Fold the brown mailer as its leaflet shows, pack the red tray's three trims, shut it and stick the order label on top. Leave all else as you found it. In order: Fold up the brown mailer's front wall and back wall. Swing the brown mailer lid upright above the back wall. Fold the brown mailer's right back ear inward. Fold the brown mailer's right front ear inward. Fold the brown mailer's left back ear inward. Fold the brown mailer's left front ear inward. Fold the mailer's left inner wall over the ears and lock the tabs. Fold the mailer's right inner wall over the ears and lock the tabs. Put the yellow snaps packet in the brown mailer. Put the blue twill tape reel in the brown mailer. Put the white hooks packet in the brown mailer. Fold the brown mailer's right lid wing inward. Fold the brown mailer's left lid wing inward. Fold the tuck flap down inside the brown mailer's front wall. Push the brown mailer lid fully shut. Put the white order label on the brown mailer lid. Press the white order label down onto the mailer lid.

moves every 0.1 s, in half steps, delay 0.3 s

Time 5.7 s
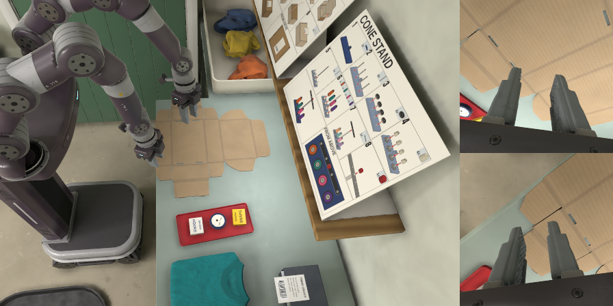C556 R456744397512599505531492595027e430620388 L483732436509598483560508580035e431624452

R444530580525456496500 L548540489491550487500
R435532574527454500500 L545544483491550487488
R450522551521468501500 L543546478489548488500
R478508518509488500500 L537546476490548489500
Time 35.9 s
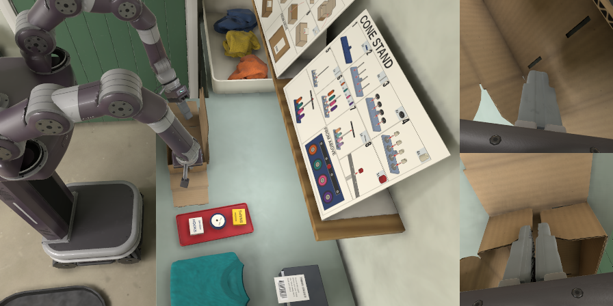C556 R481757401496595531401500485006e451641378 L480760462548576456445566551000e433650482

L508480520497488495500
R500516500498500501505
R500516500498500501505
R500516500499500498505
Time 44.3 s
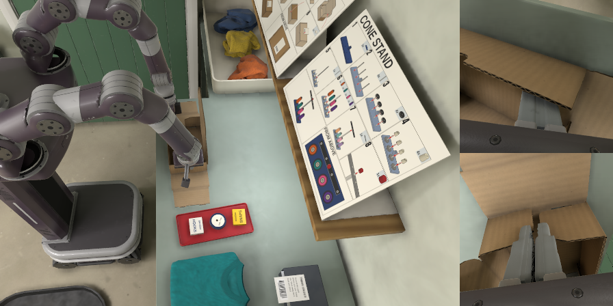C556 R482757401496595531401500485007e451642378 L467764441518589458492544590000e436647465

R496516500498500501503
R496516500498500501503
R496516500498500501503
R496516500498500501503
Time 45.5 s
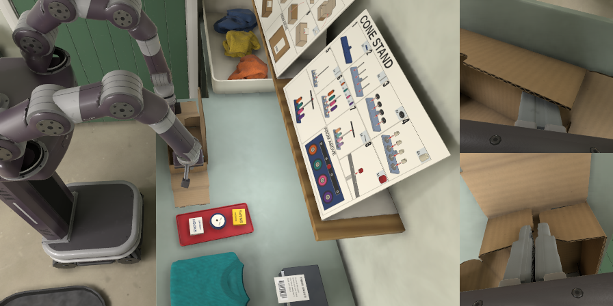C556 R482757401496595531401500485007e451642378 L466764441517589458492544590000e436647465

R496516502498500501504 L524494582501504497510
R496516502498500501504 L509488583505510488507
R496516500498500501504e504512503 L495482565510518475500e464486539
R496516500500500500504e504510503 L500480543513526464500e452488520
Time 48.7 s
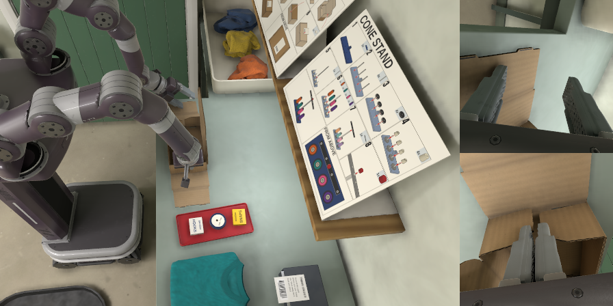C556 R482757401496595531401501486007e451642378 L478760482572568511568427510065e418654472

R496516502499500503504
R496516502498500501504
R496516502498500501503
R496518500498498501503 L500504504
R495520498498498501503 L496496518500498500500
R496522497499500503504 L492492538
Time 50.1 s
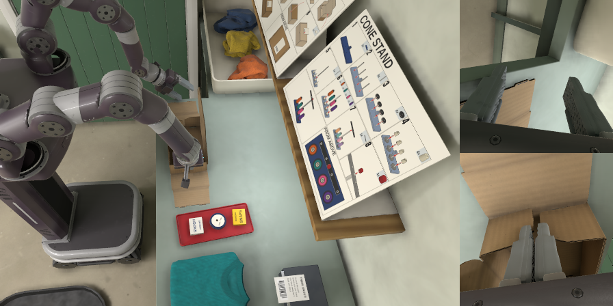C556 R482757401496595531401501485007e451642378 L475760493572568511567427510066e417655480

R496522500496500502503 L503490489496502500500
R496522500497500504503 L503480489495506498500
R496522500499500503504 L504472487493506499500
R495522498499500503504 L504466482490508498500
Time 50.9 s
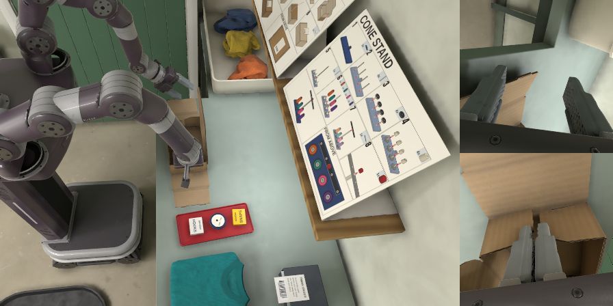C556 R482757401496595531401501486007e451642378 L476754489573568505568427510066e415649479

R495522498499500503504 L508482453487512497500
R495522498499500503504 L507488470487510497500
R495522498498500501503 L500496513487512497500
R495522498498500501503 L495510547487512497500
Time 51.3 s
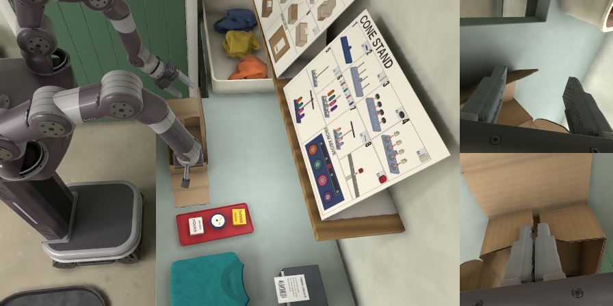C556 R482757401496595531401501485007e451642378 L477748484573568496568427510065e414643479

R496522500497500504504 L493532556488508499500
R494522501497500504504 L494546546487500500500
R496522500498500501503 L499550530478486500500
R496522500498500501503 L501542515474480502500
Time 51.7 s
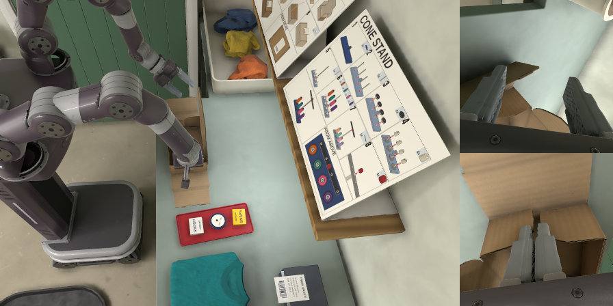C556 R482757400497595531401501485007e451642377 L477747485573565482568427510066e415644486

R496522500499500503503 L500520504485486501500
R496522500499500503504 L500504500
R496522500499500503504
R496522500498500501504
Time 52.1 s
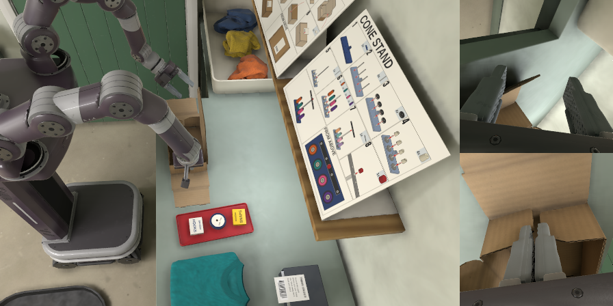C556 R482757401497595531401501486007e451642378 L476757492575562476567430526066e417655495

R496522500498500501503
R496522500499500503503
R496522500499500503504
R496522500498500501504
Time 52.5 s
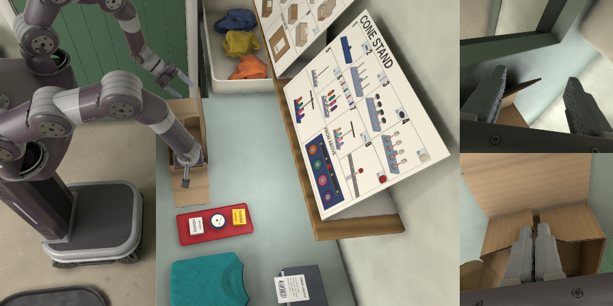C556 R482757401496595531401501486007e451642378 L475758493575562477566430529066e416656495

R496522500498500501504
R496522500499498503503 L501500497
R496522500499498503503 L504492473498502505500
R496522500498500501504 L507484443493502513500
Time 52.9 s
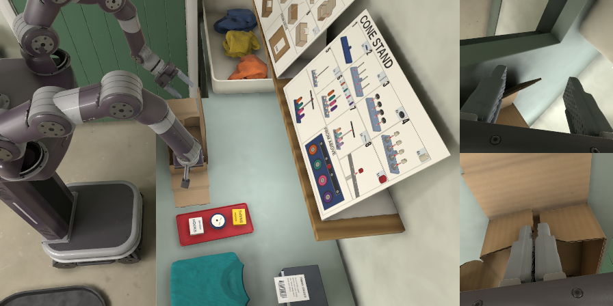C556 R482757401496595531401501486007e451642378 L475758493575562477566430529066e416656495

R494522501498500501504 L505476444481490516500
R496522500499500503504 L501474463473476518500
R496522500499500503503 L502474474469468518500
R494522501498500501503 L501474475466464517500
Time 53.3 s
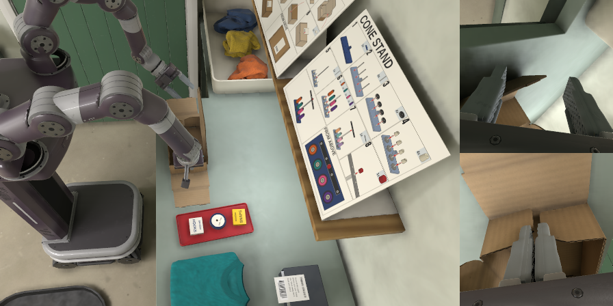C556 R482757401496595531401501486007e451642378 L476756487572564475569434530066e418652492

R494522501498500501503 L501474468468464516500
R494522501499498503503 L504474460468464516503
R494524501499498503503 L507472452470462516500
R496522500499500503504 L507470444470462516504
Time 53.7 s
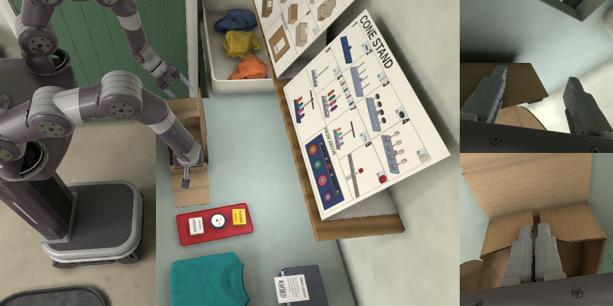C556 R482757401497595531401501486007e451642378 L476750480569568476566454559066e419644486

R496522500499500503504 L509482448469462514500
R496522500498500501503 L509498457471462513500
R496522500496500502503 L509512461469462514500
R496522500497498504503 L511520461468462512484
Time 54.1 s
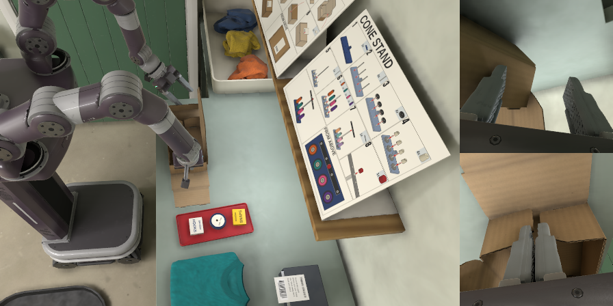C556 R482757401497595531401501485007e451642378 L477744471568570479552475582066e420636477

R496522500499498503503 L515526454471462510500
R496522500499500503503 L518532443476462510488
R494522501498500501503 L517534455485470506500
R494522501498500501503 L514534475497480504496
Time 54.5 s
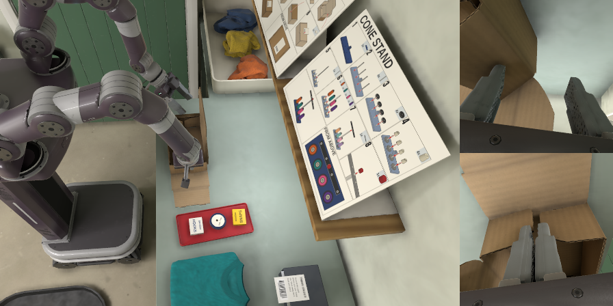C556 R482757401496595531401501486007e451642378 L478745462566572481526501597069e423636469

R494522501499498503503 L509540491513482503500
R494522501499498503503 L504546503522480504500
R494522501497500504503 L501544506522482504500
R494522501497500504503 L499540507520486503492
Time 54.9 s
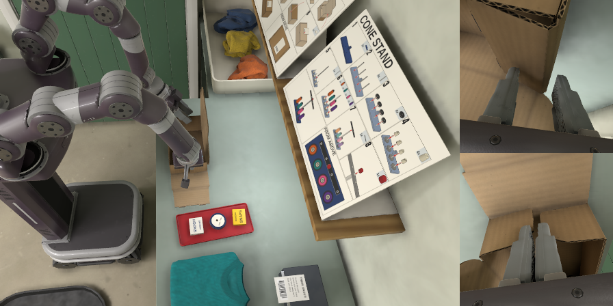C556 R482757401497595531401502486007e451642378 L482751452567574488499517599039e427642459

R494522501499500503503 L497526508513492503500
R494522501499500503503 L499508507504498500493
R494522501498500501503 L500500509503498501500
R494522501498500501503 L498498510503498501490
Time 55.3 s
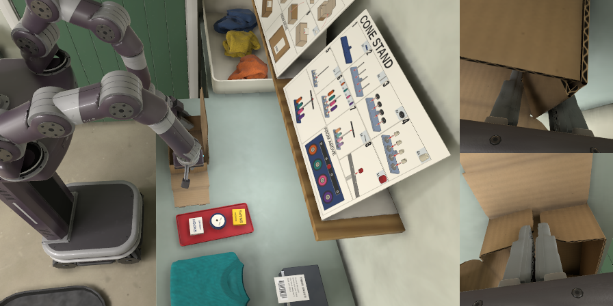C556 R482757400496595531401501485007e451642378 L482761452565576508485502599031e429650450

R494522501497500504503 L500496509504498500500
R494522501497500504503 L500496509504496500491
R493522504499500503503 L500498509504494500491
R493522504499500503503 L500500509507494501492
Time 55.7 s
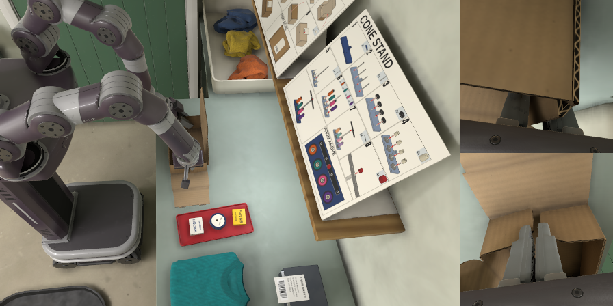C556 R482757400497595531401502486008e451642378 L482762454564576511484500599018e430650450

R493522504497500504503 L502500508506496499492
R493522504497498504503
R493522504499498503503
R493522504498500501503
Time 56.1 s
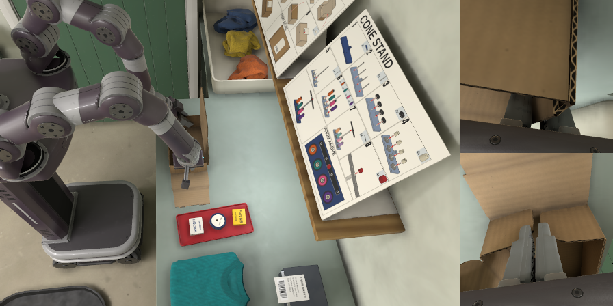C556 R482757400497595532401501486008e451642377 L482761454564576513482498598015e430650450

R493522504498500501503
R493522504499500503503
R493522504497500504503
R493522504497500504503 L503500505
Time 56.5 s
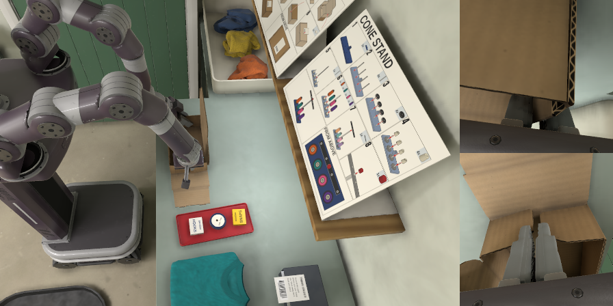C556 R482757400497595531401501486008e451642378 L481761454564576513482497598014e430650450

R493522504499498503503
R493522504499498503503
R493522504497500504503
R493522504497500504503
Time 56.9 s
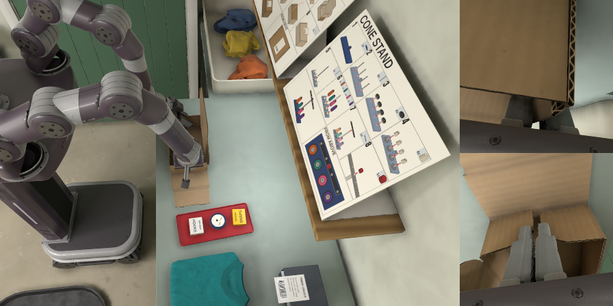C556 R482757400497595531401501486008e451642378 L481761455563576514482497598014e430650449

R493522504499500503503 L503502505503496496507
R493522504499500503503 L504506503504496491500
R492522502499500503503 L504510500504498487500
R494522501499498503503 L504516498503498487507
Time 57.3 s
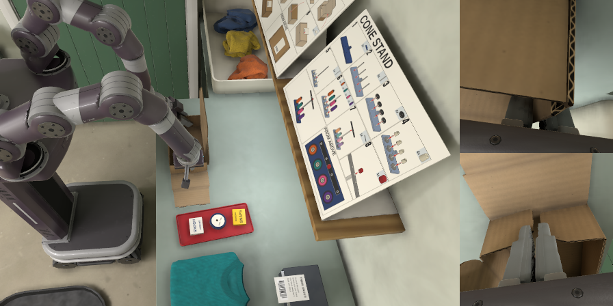C556 R482757400496595531401501486008e451642378 L481761455563576514482497598013e430650449

R493522499499498503503 L504522498504496494500
R494522501497500504503 L501526497504496498507
R494522501497500504503 L501528497
R494524501499498503503 L501526497
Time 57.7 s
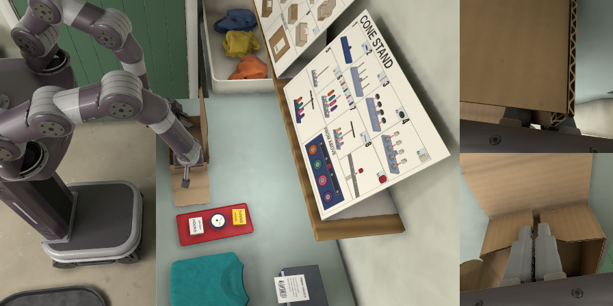C556 R482757401497595531401501485007e451642378 L482762455569571514482498598016e430653449

R493522499499498503503 L503526496
R493522499498500505503
R495516496499500503500 L504520498
R500492487499498489500 L504508498
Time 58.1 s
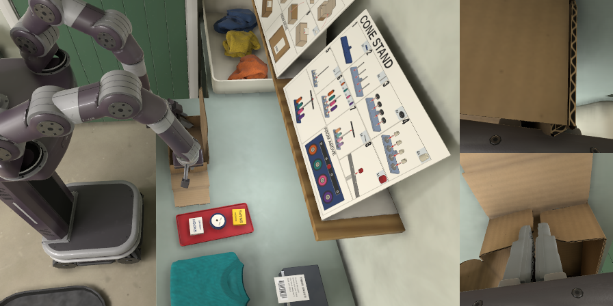C556 R482757401497595531401502486008e451642378 L482763455567573515481497598016e430654449

R504468478501498475512 L503498496
R509466473502498465500 L503496496
R509476469501498459510 L500498500504500494500
R509486466501500454500 L497500513
